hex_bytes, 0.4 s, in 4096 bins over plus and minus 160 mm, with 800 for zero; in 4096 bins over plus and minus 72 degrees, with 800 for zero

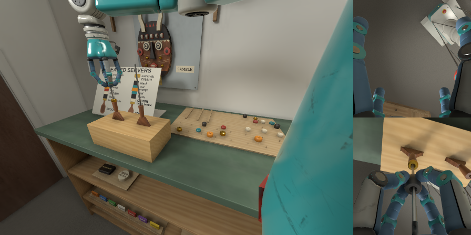R -234 71 421, 1 100 0, 60 0 -80, 14, tips 0 -14 122, 15 0 123, 0 14 123, -12 0 123. L -390 -174 37, 0 100 0, 66 0 75, 126, tips 0 73 123, 73 0 123, 0 -73 123, -73 0 123. Base. Head -49 26. Camera 1100, 0 44 90, 100 0 0

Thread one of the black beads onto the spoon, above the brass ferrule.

8018047DB800800800FD580077F8488CE81A86D7F38CD86F73281A873800800800800800800000800800800800800800800800800800800800800800800800800
